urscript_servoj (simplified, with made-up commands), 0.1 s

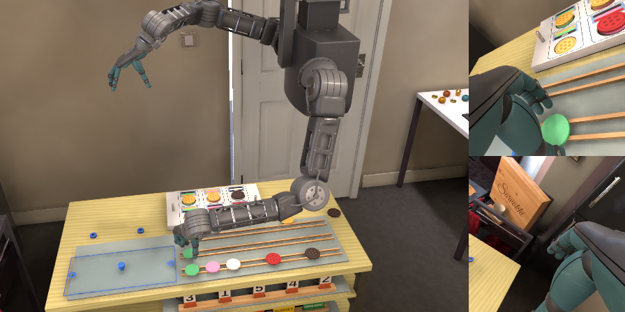R joints 107 18 -92 80 -108 79 -116, 637 -9 488, 0 0 -100, 100 0 0, 96, tips 15 -12 123, 21 106 124, 4 106 125, -13 107 122. L joints 9 26 1 79 61 -78 -75, 493 336 38, 0 1 -100, -42 91 1, 55, tips 15 -12 124, 24 -82 126, 6 -81 126, -10 -40 66. Torso joints 565. Base. Camera 512 1425 1095, -13 -83 -54, -99 16 -1
right: servoj([1.8679, 0.3154, -1.6113, 1.3980, -1.8770, 1.3722, -2.0202])
right: rq_move(0)
right: set_thumb([0.015, -0.012, 0.123])
right: set_index([0.021, 0.106, 0.124])
right: set_middle([0.004, 0.106, 0.125])
right: set_ring([-0.013, 0.107, 0.122])
left: servoj([0.1543, 0.4552, 0.0103, 1.3837, 1.0597, -1.3657, -1.3006])
left: rq_move(110)
left: set_thumb([0.015, -0.012, 0.124])
left: set_index([0.024, -0.082, 0.126])
left: set_middle([0.006, -0.081, 0.126])
left: set_ring([-0.010, -0.040, 0.066])
set_torso([0.565])
set_base([0.000, 0.000, 0.0000])

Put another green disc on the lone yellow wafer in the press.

left: servoj([0.1563, 0.4469, 0.0040, 1.3515, 1.0572, -1.3447, -1.3241])
left: rq_move(129)
left: set_thumb([0.015, -0.018, 0.124])
left: set_index([0.024, -0.076, 0.126])
left: set_middle([0.006, -0.076, 0.126])
left: set_ring([-0.010, -0.040, 0.065])
